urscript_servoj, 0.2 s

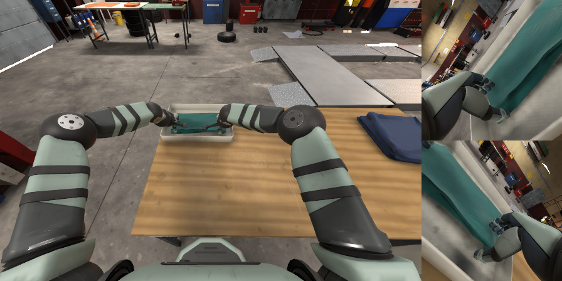R joints 108 1 44 67 39 8 -16, 671 -47 835, 11 1 -99, 99 -1 11, 57, tips 13 4 104, 17 74 105, 3 74 105, -10 74 102. L joints 107 23 49 73 35 11 -35, 683 179 835, 12 0 -99, -99 0 -12, 57, tips 13 -5 105, 18 -74 106, 4 -74 105, -11 -74 102. Torso joints 650. Base. Head 0 50. Camera 133 1 1378, 64 0 -77, 0 -100 0
servoj([1.8920, 0.0114, 0.7696, 1.1696, 0.6832, 0.1329, -0.2805]) # right
rq_move(75) # right
set_thumb([0.013, 0.004, 0.104]) # right
set_index([0.017, 0.074, 0.105]) # right
set_middle([0.003, 0.074, 0.105]) # right
set_ring([-0.010, 0.074, 0.102]) # right
servoj([1.8665, 0.3928, 0.8551, 1.2751, 0.6053, 0.1962, -0.6177]) # left
rq_move(76) # left
set_thumb([0.013, -0.005, 0.105]) # left
set_index([0.018, -0.074, 0.106]) # left
set_middle([0.004, -0.074, 0.105]) # left
set_ring([-0.011, -0.074, 0.102]) # left
set_torso([0.650])
set_base([0.000, 0.000, 0.0000])
set_head([-0.0023, 0.8711])

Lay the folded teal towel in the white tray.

servoj([1.8981, 0.0139, 0.7725, 1.1815, 0.6898, 0.1301, -0.2756]) # right
rq_move(76) # right
set_thumb([0.013, 0.005, 0.104]) # right
set_index([0.018, 0.075, 0.105]) # right
set_middle([0.003, 0.073, 0.105]) # right
set_ring([-0.010, 0.073, 0.102]) # right
servoj([1.8750, 0.3923, 0.8554, 1.2828, 0.6208, 0.1896, -0.6135]) # left
rq_move(75) # left
set_head([-0.0044, 0.8690])
